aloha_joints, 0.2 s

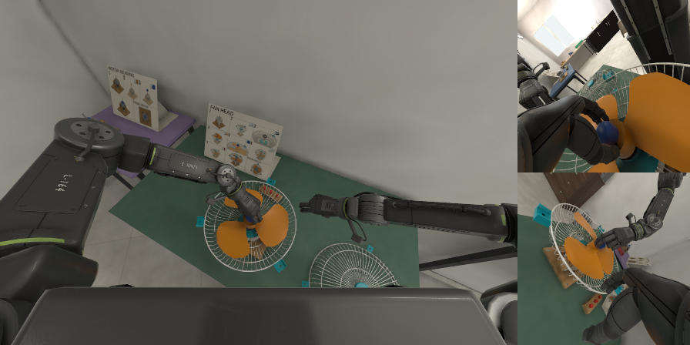R joints 76 73 -123 126 33 -14 4, 368 -192 213, 29 2 -96, 25 96 10, 64, tips 13 1 105, 19 77 106, 6 78 106, -8 34 56, -18 33 50. L joints 85 26 -128 99 -51 34 94, 360 33 184, 0 -3 -100, 57 82 -3, 38, tips 12 -14 104, 20 -64 105, 5 -64 105, -8 -34 55, -18 -33 50. Torso joints 869. Base. Head 0 54. Camera 127 0 789, 58 0 -81, 0 -100 0
[1.479, 0.460, -2.227, 1.728, -0.893, 0.587, 1.638, 0.47, 0.012, -0.014, 0.104, 0.020, -0.064, 0.105, 0.005, -0.064, 0.105, -0.008, -0.034, 0.055, -0.018, -0.033, 0.050, 1.335, 1.266, -2.140, 2.195, 0.584, -0.239, 0.071, 0.79, 0.013, 0.001, 0.105, 0.019, 0.077, 0.106, 0.006, 0.078, 0.106, -0.008, 0.034, 0.056, -0.018, 0.033, 0.050, 0.869, 0.000, 0.000, 0.000, 0.001, 0.949]

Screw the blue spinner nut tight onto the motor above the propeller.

[1.605, 0.457, -2.453, 1.901, -0.886, 0.089, 2.045, 0.47, 0.012, -0.014, 0.104, 0.020, -0.064, 0.105, 0.005, -0.064, 0.105, -0.008, -0.034, 0.056, -0.018, -0.033, 0.049, 1.336, 1.266, -2.141, 2.194, 0.585, -0.238, 0.070, 0.79, 0.013, 0.001, 0.105, 0.020, 0.077, 0.105, 0.006, 0.079, 0.106, -0.008, 0.034, 0.056, -0.018, 0.033, 0.050, 0.869, 0.000, 0.000, 0.000, 0.004, 0.950]
